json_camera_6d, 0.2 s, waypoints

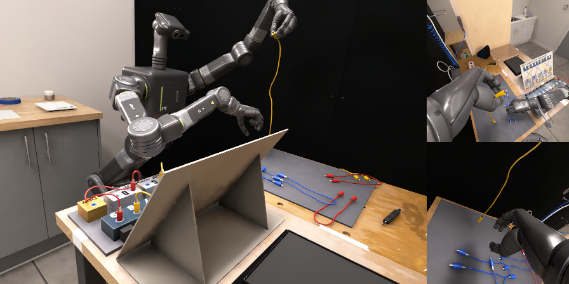R 159 -49 1057, 30 83 47, 86 -45 25, 34, tips 15 22 124, 23 71 125, 6 72 125, -10 40 66, -21 39 60. L 244 -421 997, -48 88 -6, -63 -29 72, 9, tips 15 -34 124, 23 -57 125, 6 -58 125, -10 -43 56, -22 -42 51. Base. Camera 1292, 8 -95 -32
{"right": {"position": [0.159, -0.049, 1.057], "rotation": [-0.419, -0.324, 0.848, 0.857, -0.450, 0.251], "gripper": 0.034, "thumb": [0.015, 0.022, 0.124], "index": [0.023, 0.071, 0.125], "middle": [0.006, 0.072, 0.125], "ring": [-0.010, 0.040, 0.066], "little": [-0.021, 0.039, 0.060]}, "left": {"position": [0.244, -0.421, 0.997], "rotation": [-0.609, -0.383, -0.695, -0.634, -0.293, 0.716], "gripper": 0.009, "thumb": [0.015, -0.034, 0.124], "index": [0.023, -0.057, 0.125], "middle": [0.006, -0.058, 0.125], "ring": [-0.010, -0.043, 0.056], "little": [-0.022, -0.042, 0.051]}, "base": [0.000, 0.000, 0.000]}

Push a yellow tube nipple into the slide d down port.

{"right": {"position": [0.164, -0.048, 1.058], "rotation": [-0.385, -0.344, 0.856, 0.879, -0.419, 0.226], "gripper": 0.036, "thumb": [0.015, 0.022, 0.124], "index": [0.023, 0.071, 0.125], "middle": [0.006, 0.073, 0.125], "ring": [-0.011, 0.040, 0.066], "little": [-0.022, 0.039, 0.059]}, "left": {"position": [0.244, -0.421, 0.997], "rotation": [-0.594, -0.376, -0.711, -0.653, -0.290, 0.699], "gripper": 0.000, "thumb": [0.016, -0.045, 0.120], "index": [0.023, -0.052, 0.123], "middle": [0.006, -0.054, 0.123], "ring": [-0.010, -0.043, 0.056], "little": [-0.021, -0.042, 0.051]}, "base": [0.000, 0.000, 0.001]}
